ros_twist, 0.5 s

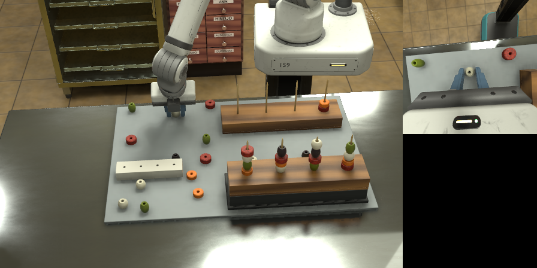R 403 -344 925, -37 -4 -93, -9 100 0, 27. Camera 1651 -162 1930, -75 -7 -65, -6 100 -4

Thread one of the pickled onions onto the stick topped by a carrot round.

twist: {linear: {x: 0.001, y: 0.000, z: 0.018}, angular: {x: 0.00, y: 0.00, z: 0.00}}
gripper: {position: 0.019}
